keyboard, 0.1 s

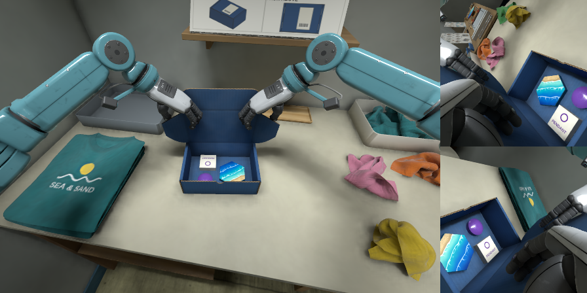R 110 342 407, 1 96 27, -99 5 -14, 44, tips 13 17 124, 21 76 125, 5 76 125. L -108 341 409, 0 96 27, -99 -4 15, 45, tips 12 -16 124, 21 -76 126, 5 -76 125. Base. Head 0 47. Camera 1327, 0 73 68, 100 0 0

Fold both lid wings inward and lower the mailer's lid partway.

R> a4 r1 s2 e4 j1 x2 thumb 1 1 0 L> d4 s2 q4 l1 x2
